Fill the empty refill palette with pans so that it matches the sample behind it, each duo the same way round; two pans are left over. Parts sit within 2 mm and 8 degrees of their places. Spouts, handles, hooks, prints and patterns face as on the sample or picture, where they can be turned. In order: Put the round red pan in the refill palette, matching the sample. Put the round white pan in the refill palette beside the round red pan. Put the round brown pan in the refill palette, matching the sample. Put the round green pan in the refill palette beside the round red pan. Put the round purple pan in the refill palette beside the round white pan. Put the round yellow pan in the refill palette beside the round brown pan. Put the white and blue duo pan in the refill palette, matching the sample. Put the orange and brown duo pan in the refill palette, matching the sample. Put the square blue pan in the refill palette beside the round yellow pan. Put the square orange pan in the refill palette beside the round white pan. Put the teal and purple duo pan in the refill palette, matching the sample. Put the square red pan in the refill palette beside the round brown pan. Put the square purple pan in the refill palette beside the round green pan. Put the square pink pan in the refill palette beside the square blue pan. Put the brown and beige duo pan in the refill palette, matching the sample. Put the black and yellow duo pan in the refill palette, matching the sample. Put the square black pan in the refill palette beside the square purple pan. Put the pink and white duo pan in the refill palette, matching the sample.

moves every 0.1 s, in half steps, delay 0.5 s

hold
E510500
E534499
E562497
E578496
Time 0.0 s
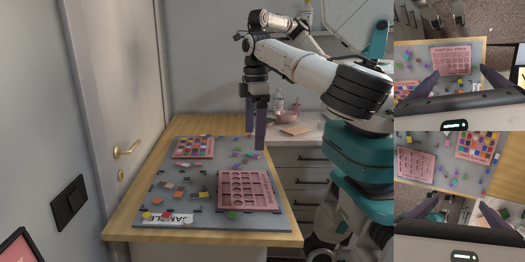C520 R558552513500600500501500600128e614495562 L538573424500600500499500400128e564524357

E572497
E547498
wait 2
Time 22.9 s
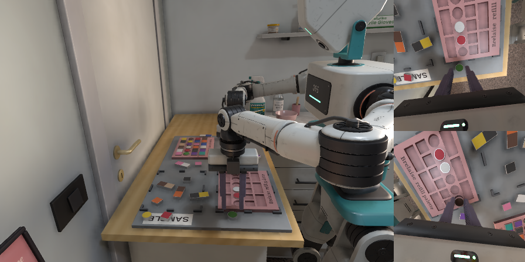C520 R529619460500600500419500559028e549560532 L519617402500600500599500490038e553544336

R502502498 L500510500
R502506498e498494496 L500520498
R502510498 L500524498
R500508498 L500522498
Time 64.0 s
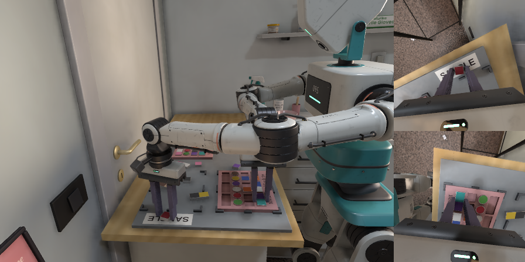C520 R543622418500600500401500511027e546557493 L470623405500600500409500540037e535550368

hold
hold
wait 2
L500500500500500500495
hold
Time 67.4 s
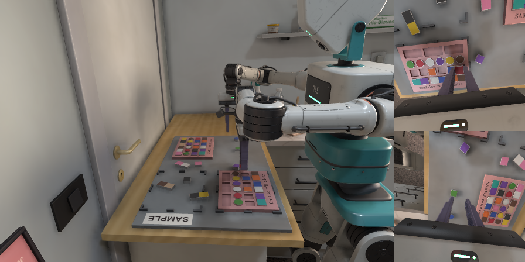C520 R536601521500600499400500510037e584549576 L537614458500600500508500600027e533544383

hold
L500500500
hold
hold
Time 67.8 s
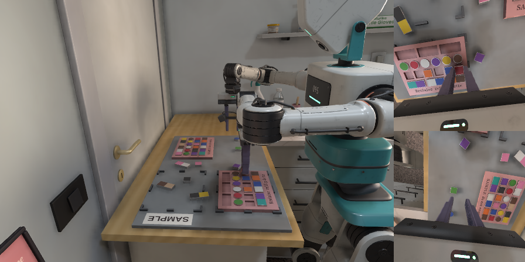C520 R535601523500600500400500510037e586549577 L538618459500600500510500600027e533546384

L502502500
L504506502
L502510502
L500510500
L500506500
L500504500
hold
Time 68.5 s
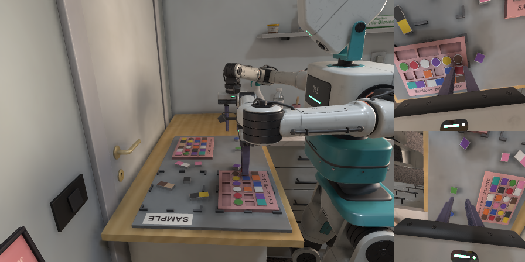C520 R535601523500600500400500510037e586549577 L538619458500600500510500600027e533547384

hold
L500500500
hold
hold
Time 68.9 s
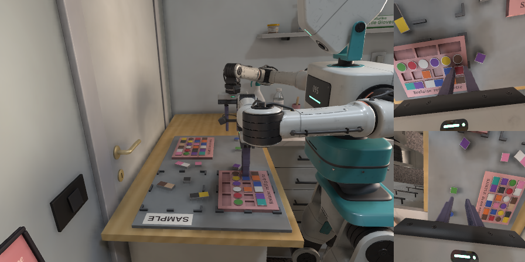C520 R535601523500600500400500510037e586549577 L538621459500600500510500600027e533548384

hold
L500500500500500500510
hold
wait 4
L500498500
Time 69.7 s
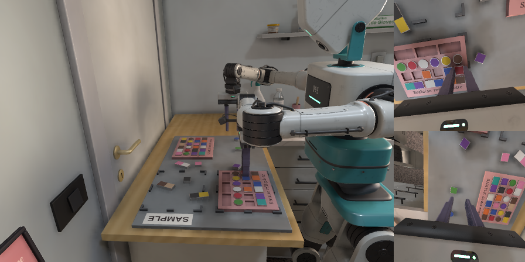C520 R535601523500600500400500510037e586549577 L538621459500600500510500600035e533548384

L500488502
L499476506500502500500
L495472515500510500500
L492476523500518500500
L491480531500524500500
L489486533500528500500
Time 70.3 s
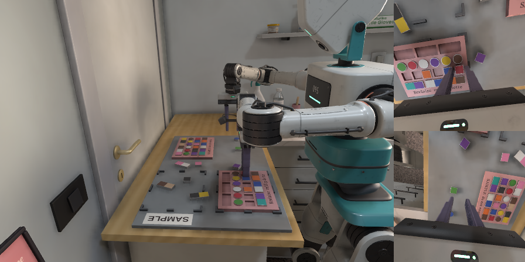C520 R535601523500600500400500510037e586549577 L538620459500600500510500600037e533547384

L491490533500528500500
L491494533500528500500
L489496535502528500500
L489500535502526500500
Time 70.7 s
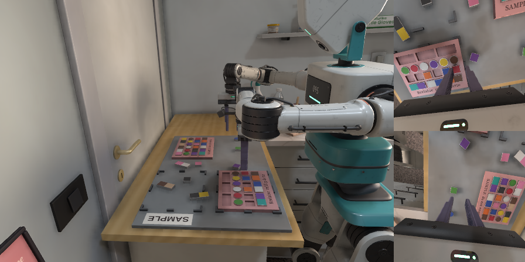C520 R535601523500600500400500510037e586549577 L537615462500600500519500598037e533545387

L489506533500522500500
L491514529500518500500
L496518517500510502500
L498518504
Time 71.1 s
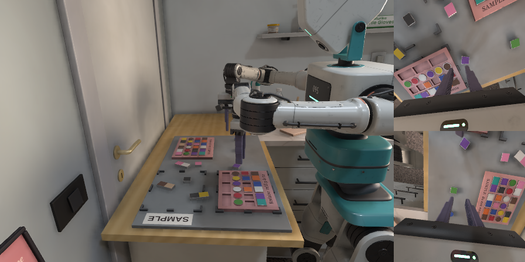C520 R535601523500600500400500510037e586549577 L535613470500600500540500592037e533544394

L500514498502500500500
L500510498
L500504500500500500500
hold
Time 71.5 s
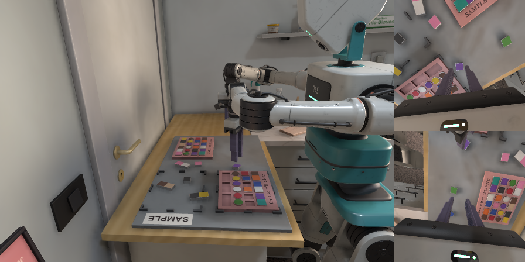C520 R535601523500600500400500510037e586549577 L533615477500600500554500584037e534545402

hold
hold
L502510500
L502520498
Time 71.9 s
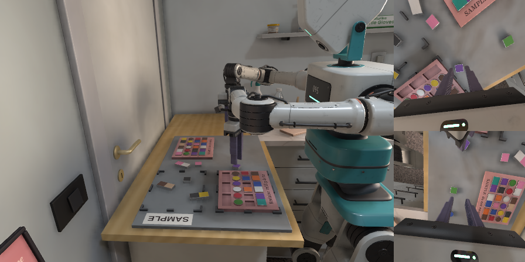C520 R535601523500600500400500510037e586549577 L533617477500600500554500584037e534547401

L502524498
L500522500
L500516500
L500510500
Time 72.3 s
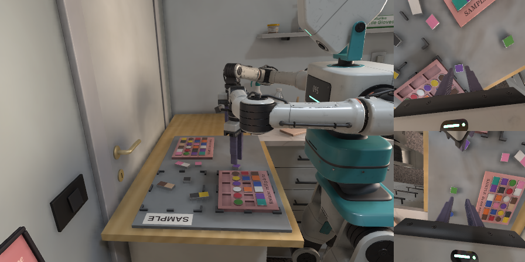C520 R535601523500600500400500510037e586549577 L533617477500600500554500584037e534546402

hold
hold
L500500500
hold
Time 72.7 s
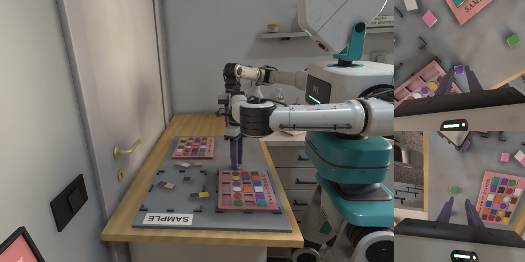C520 R535601523500600500400500510037e586549577 L533623476500600500554500584037e534549402

L500500500500500500486
hold
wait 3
L500500500500500500495
hold
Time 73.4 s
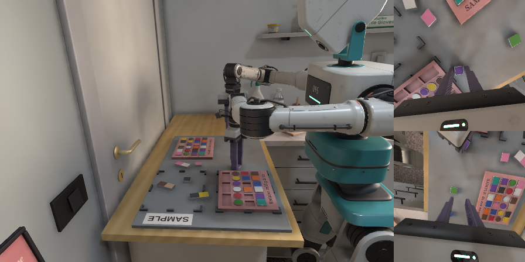C520 R535601523500600500400500510037e586549577 L533623476500600500554500584034e534550402

hold
R491508493500508500500 L500486498
R480514482500518500500 L501470492
R465514467500530500500 L499460472500492500500
R451512454500540500500 L499458450500486500500
R445510447500552500500 L501462428500484500500
R445510447500560500500 L501472409500482498500
